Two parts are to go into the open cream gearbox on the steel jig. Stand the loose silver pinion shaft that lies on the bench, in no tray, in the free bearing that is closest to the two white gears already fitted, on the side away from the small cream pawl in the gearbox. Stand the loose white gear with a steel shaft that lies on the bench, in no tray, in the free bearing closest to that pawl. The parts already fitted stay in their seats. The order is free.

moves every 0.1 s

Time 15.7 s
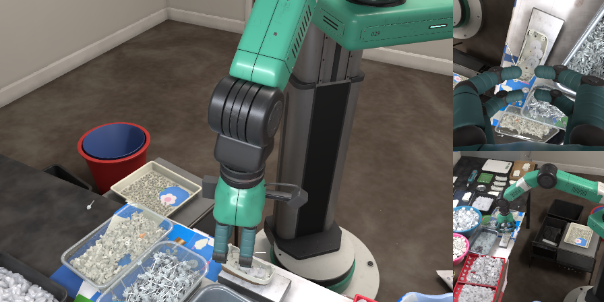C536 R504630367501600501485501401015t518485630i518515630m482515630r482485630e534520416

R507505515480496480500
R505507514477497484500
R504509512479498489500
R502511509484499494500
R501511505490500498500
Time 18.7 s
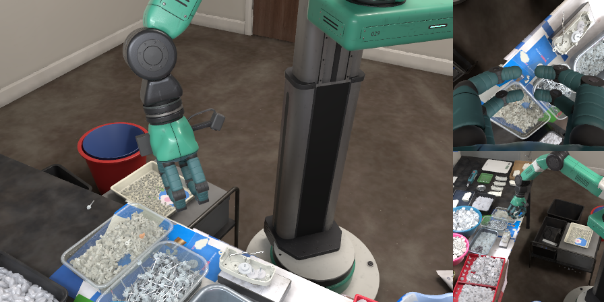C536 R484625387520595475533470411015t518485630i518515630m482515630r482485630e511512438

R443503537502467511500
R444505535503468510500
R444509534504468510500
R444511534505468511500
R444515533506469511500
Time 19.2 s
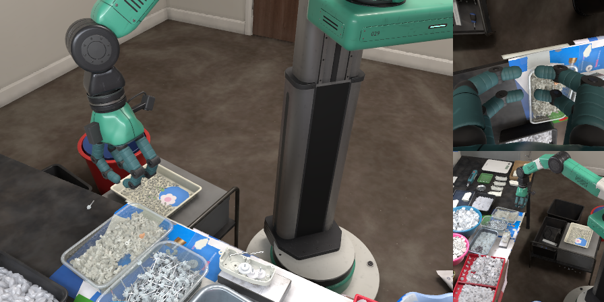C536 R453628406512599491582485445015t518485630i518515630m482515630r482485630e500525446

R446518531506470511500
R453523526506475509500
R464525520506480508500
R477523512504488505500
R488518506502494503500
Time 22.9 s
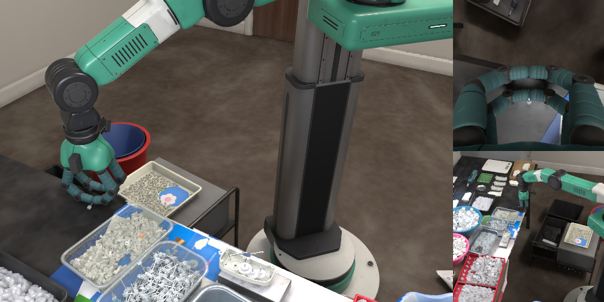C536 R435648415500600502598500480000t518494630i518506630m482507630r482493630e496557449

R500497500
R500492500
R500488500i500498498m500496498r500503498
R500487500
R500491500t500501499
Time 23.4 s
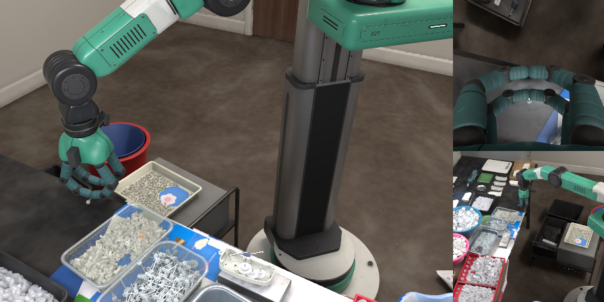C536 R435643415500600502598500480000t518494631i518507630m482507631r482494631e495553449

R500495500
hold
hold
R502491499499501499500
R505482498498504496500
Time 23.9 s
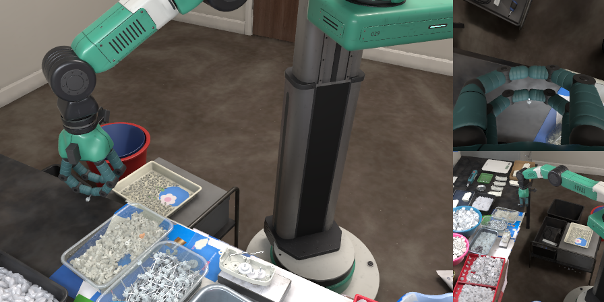C536 R436641415501600501598499479000t518494630i518507630m482507631r482494631e495550449

R516471492493511490500
R529468487488518482500
R538469481484523475500
R543475479482526471500
R544481477482526468500
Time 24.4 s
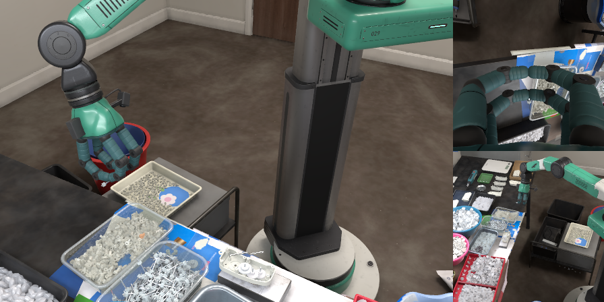C536 R452628407530592475580461454000t518494630i518507630m482507631r482494631e494538453

R543483477483526466500
R541485476484525465500
R539487477485523464500
R538488477485522463500
R536489478486522462500
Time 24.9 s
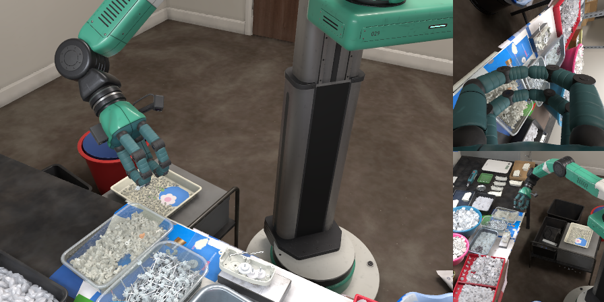C536 R472620394557555439523418448000t518494630i518507630m482507631r482494631e491539458

R534489479487521462500
R533490479489521461500
R532491478490521460500
R531492478491520460500
R530493479492520460500i500498499
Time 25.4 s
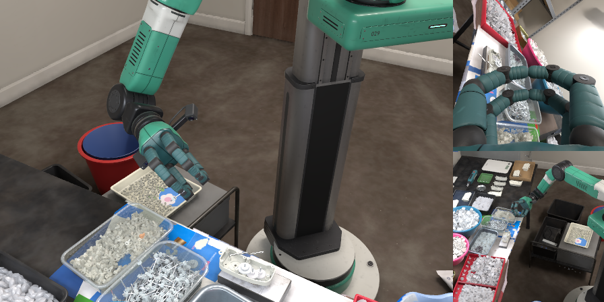C536 R487613383550506414452419466000t518494630i518507630m482507631r482494631e492545456

R529494478494520461500
R532497477496521461500
R534501474498522462500
R539508471499524464500
R542515470500524468500
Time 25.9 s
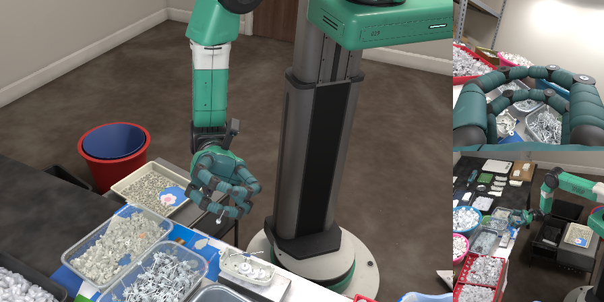C536 R502613371511482402407465496000t518494630i518507630m482507631r482494631e501549441

R540524475500521476500
R532528481499515485500
R518526490499509494500
R508519495499504498500
R502510499
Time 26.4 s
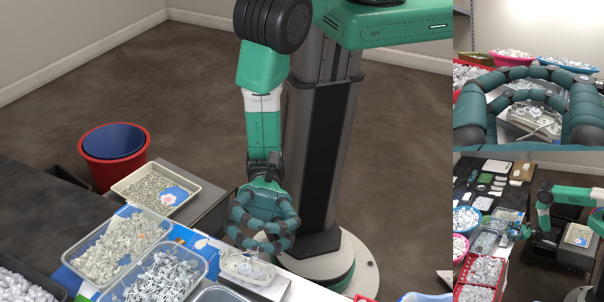C536 R512624364489481402403482514000t518494630i518507630m482507631r482494631e517560424

hold
R500501500
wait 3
R500502500
R500505500
R500509500
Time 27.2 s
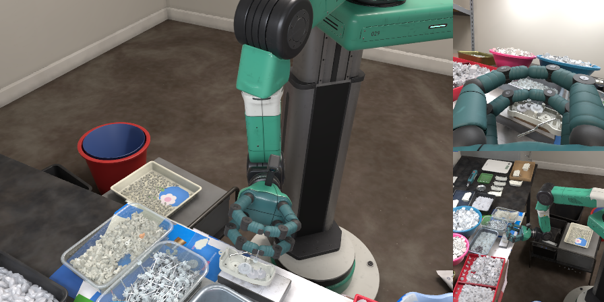C536 R513626364489481402403482514000t518494630i518507630m482507631r482494631e518562424

R500511500
R500509500
R500506500
R500503500
hold
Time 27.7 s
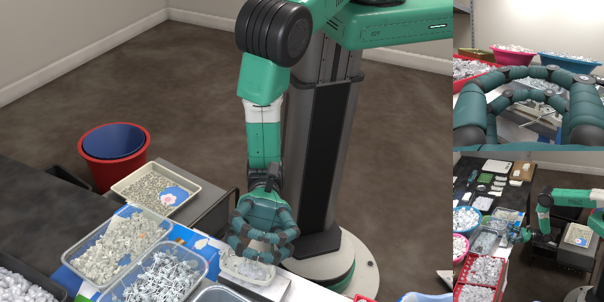C536 R513629364489481402403482514000t518494630i518507630m482507631r482494631e518565425

hold
R500501500
hold
hold
R500501500
R500501500500500501500
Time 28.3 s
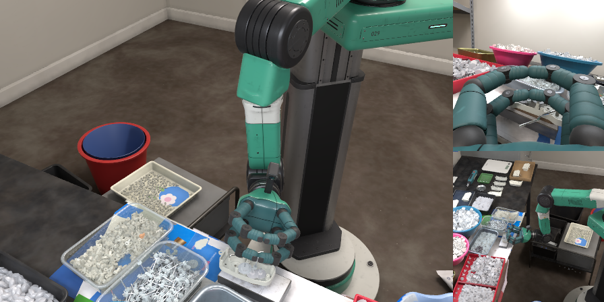C536 R513629364489481402403482514000t518494630i518507630m482507631r482494631e518566425

R500502500499500502500
hold
R500502500
hold
hold
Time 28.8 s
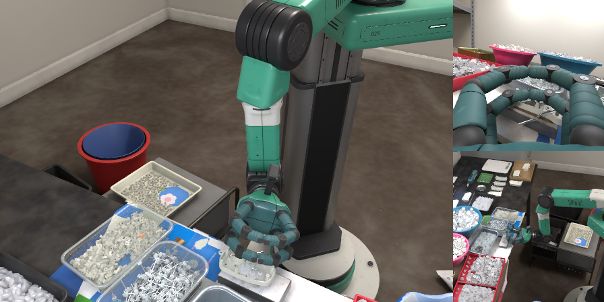C536 R513630364490480403403481514000t518494630i518507630m482507631r482493631e518567425

hold
hold
hold
R500500500501500499500
hold
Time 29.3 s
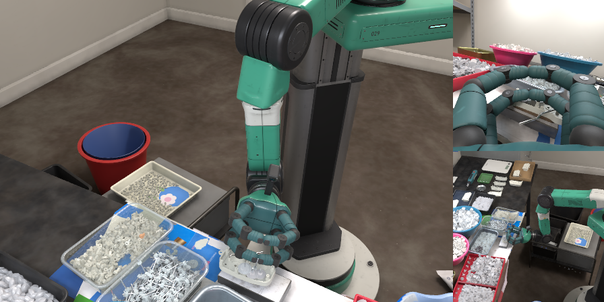C536 R513630364490480402403481514000t518494630i518507630m482507631r482493631e518567425

R500500500501500498500
R500501500501500498500
R500501500501500498500
hold
R500500500
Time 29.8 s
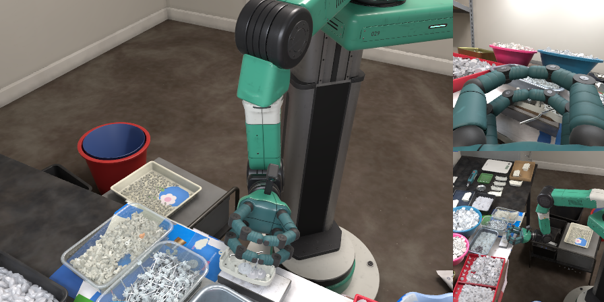C536 R513630364489482402402483514000t518494630i518507630m482507631r482494631e518566425

R500500500500500501500
hold
hold
R500500500501499500500
R500500499503498500500
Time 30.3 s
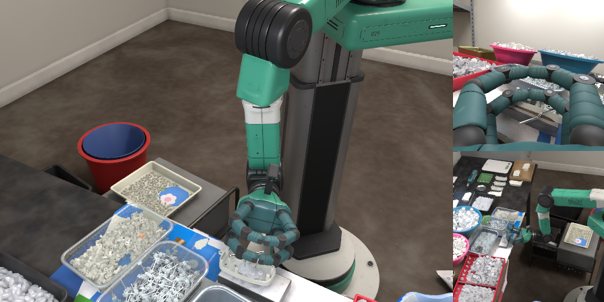C536 R513630364490483402402482513000t518494630i518507630m482507631r482494631e518566425

R499499499504498500500
R499499499505498499500
R499499499505497498500
R499499498506496497500
R499500498506496497500
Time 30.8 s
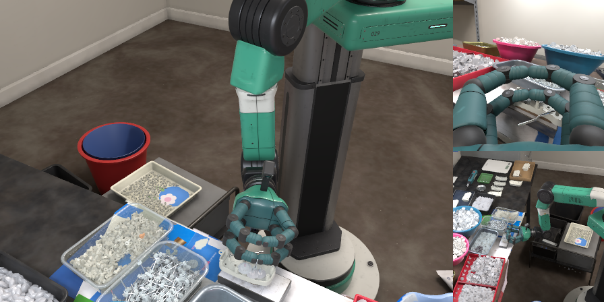C536 R512630364494491401402484507000t518494630i518507630m482507631r482494631e516561426

R499501498505496498500
R499501499504497497500
R498500499503497497500
R499500500
R499500500500499499500
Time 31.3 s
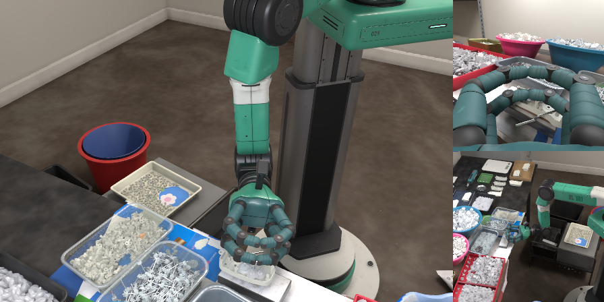C536 R512631363499496400401487502000t518494630i518507630m482506631r482493631e514557427

hold
hold
hold
hold
R500500501m500497498
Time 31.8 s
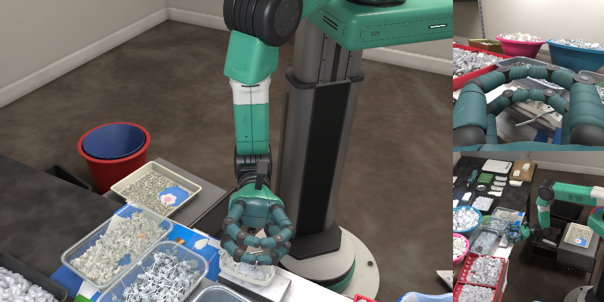C536 R512631363499496400401488502000t518494630i518507630m482506631r482493631e514558427

Rt500499500i500500499m500499499r500501499
Rt500495500i500505500m500504499r500496499
Rt500492501i500508501m500507500r500493500
Rt500493500
Ri500504501m500506501
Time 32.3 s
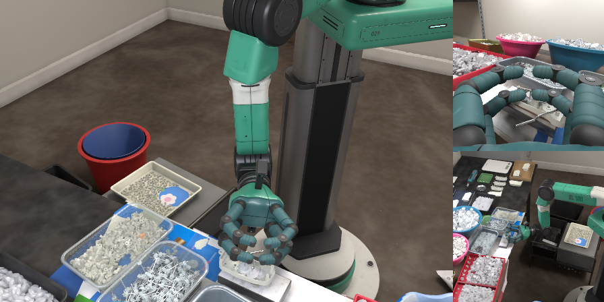C536 R512631363499496400401488502012t518486631i518514631m482512631r482488631e514557427

Rt500499499i500501500m500503500r500498500
Rm500501500
R500499500
R500497500
R500493501t500500501
R500488503
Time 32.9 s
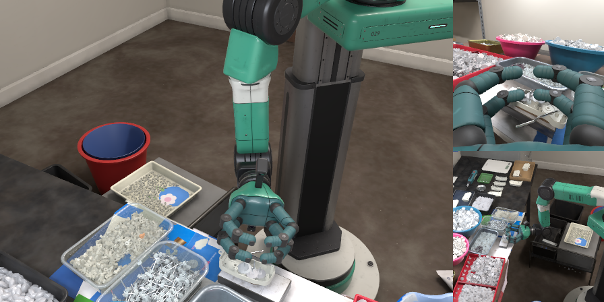C536 R512630364499496400401488502012t518486630i518514631m482514631r482486631e513556427

R500482505
R500477508
R500474511
R500477513
R500483512
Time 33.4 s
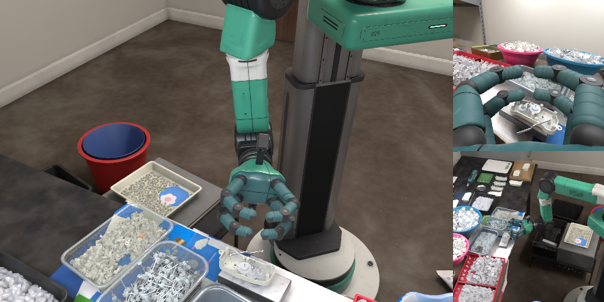C536 R512620367499496400401488502012t518486631i518514631m482514631r482486631e511546429

R501490507
R500496503
hold
hold
hold
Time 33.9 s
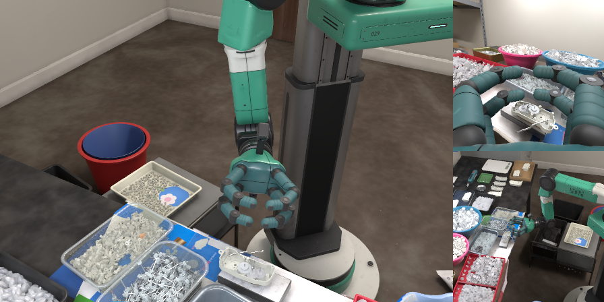C536 R512617370499496400401488502012t518486631i518514631m482514631r482486630e510544430

hold
hold
hold
hold
hold
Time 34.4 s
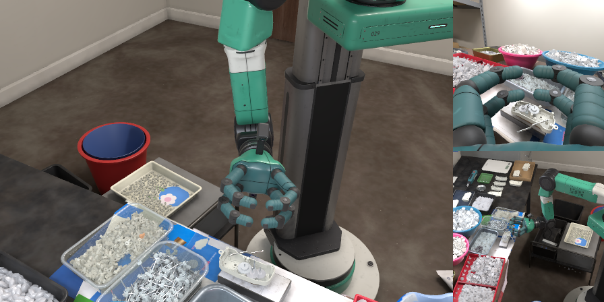C536 R512617370499496400401488502012t518486631i518514631m482514631r482486631e510544430

done
